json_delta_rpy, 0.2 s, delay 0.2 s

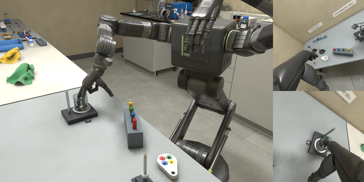R 595 -184 60, -21 16 -96, 80 -54 -26, 96, tips 16 -12 123, 30 108 121, 4 129 121, -9 30 67, -31 57 75. L 478 178 327, 0 0 -100, -100 0 0, 96, tips 15 12 123, 21 -106 124, 4 -106 125, -13 -107 122, -28 -104 102. Base. Camera 1171 484 504, -71 -57 -42, -62 78 -1

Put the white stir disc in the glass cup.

{"right": {"middle": {"middle_x": 0.1, "middle_y": 1.9, "middle_z": -0.5}, "ring": {"ring_x": -1.0, "ring_y": 0.7, "ring_z": -0.7}, "little": {"little_x": 0.0, "little_y": 1.2, "little_z": -1.1}}}
